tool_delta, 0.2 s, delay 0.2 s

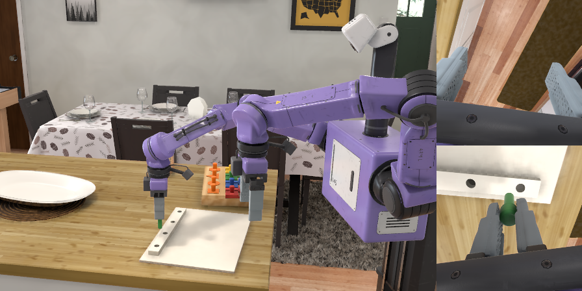R -167 634 1367, -1 100 0, 8 0 -100, 19. L 81 454 1029, 0 100 0, 13 0 -99, 94. Base. Camera 757, 1 29 96, 100 -2 0

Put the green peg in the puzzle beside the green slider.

R559403477500501500481 L501499500500500500500 B500500500
